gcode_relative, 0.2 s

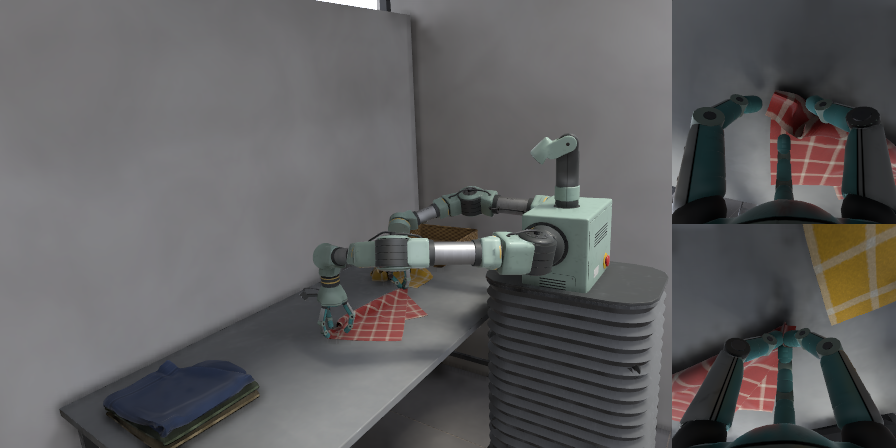R 603 -2 810, 0 0 -100, -85 -52 0, 1, tips 0 -9 146, 7 3 145, -7 6 146. L 591 413 810, 0 0 -100, 88 -48 0, 57, tips 0 37 147, 32 -18 146, -32 -18 146. Base. Camera -368 1459 1492, 64 -73 -24, -76 -64 -8

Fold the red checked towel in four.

T1 G91 G1 X0.0 Y0.0 Z0.0 A0.0 B0.0 C0.0 S44.1
T2 G91 G1 X-0.1 Y-0.5 Z0.1 A0.0 B0.0 C0.0 S56.4
T2 M100 (thumb) 0.0 -1.2 0.0
